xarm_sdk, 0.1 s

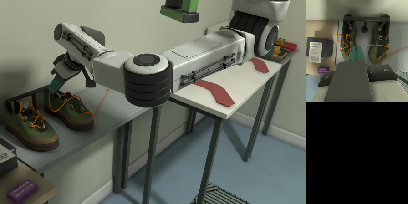R 723 423 189, 47 33 -82, 57 -82 -1, 5. Camera -203 718 664, 70 -54 -47, -56 -82 10
arm.set_servo_cartesian([723.0, 423.5, 188.8, -179.3, -35.3, 34.1])
arm.set_gripper_position(41)

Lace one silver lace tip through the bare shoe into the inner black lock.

arm.set_servo_cartesian([753.6, 406.5, 187.7, -178.6, -49.9, 45.2])
arm.set_gripper_position(0)
